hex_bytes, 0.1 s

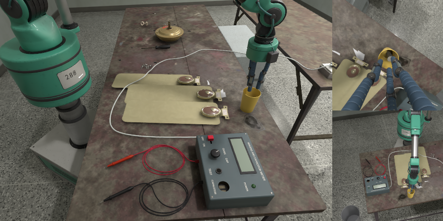R 351 529 702, 6 100 -1, 98 -6 -21, 31. Camera 663, -2 69 73, 100 3 0

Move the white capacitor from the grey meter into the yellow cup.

8017FE7F8800800800C1B
